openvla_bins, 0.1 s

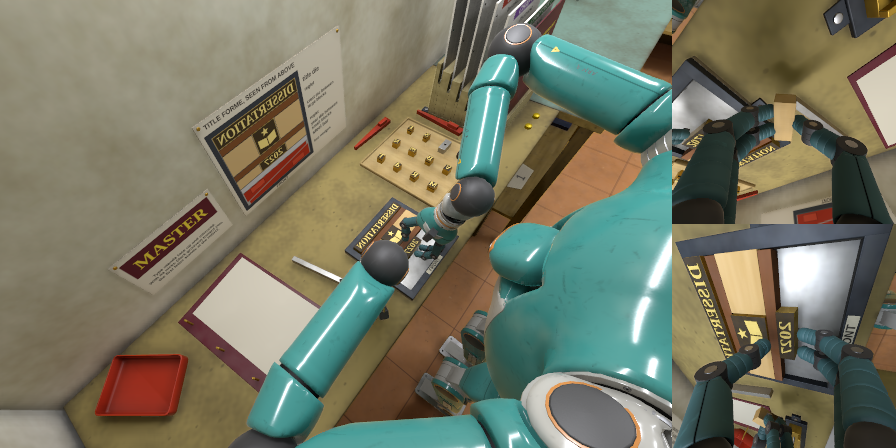R 192 48 763, -23 41 88, 75 66 -12, 29, tips 0 -23 145, 12 22 146, -12 23 147. L 63 130 699, -5 30 95, -98 16 -10, 15, tips 0 17 144, 12 -16 146, -12 -16 146. Base. Camera 740, -8 -52 -85

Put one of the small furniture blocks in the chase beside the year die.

128 126 126 128 128 128 59 128 128 128 128 128 128 128 128 128 134 122 131 130 135 148 1 128 128 128 128 128 128 128 128 128 128 128 128
